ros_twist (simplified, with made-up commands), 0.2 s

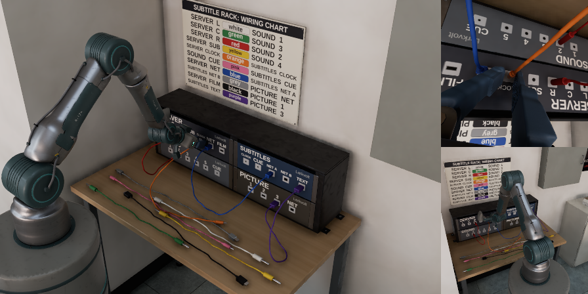R 709 -121 177, 83 -5 -56, 15 98 14, 20. Base. Camera -738 -980 1170, 76 40 -52, 46 -89 -1

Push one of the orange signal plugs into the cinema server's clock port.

twist: {linear: {x: -0.004, y: 0.002, z: 0.001}, angular: {x: 0.00, y: 0.00, z: 0.00}}
gripper: {position: 0.022}
cmd_vel: {linear: {x: 0.002, y: 0.000}, angular: {z: 0.00}}
